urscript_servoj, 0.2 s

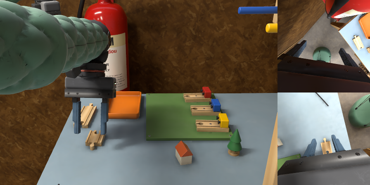R joints 73 41 -92 92 -104 100 1, 762 -265 58, -24 -31 -92, -79 61 0, 51. L joints 49 25 -42 97 52 -116 47, 814 133 180, 0 0 -100, 0 -100 0, 110. Torso joints 820. Camera 545 -829 427, 48 77 -43, 84 -54 -2
servoj([1.2669, 0.7115, -1.6097, 1.6144, -1.8138, 1.7468, 0.0205]) # right
rq_move(137) # right
servoj([0.8514, 0.4353, -0.7399, 1.6874, 0.9040, -2.0160, 0.8128]) # left
rq_move(0) # left
set_torso([0.820])

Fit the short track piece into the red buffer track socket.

servoj([1.2626, 0.7121, -1.6099, 1.6124, -1.8181, 1.7388, 0.0172]) # right
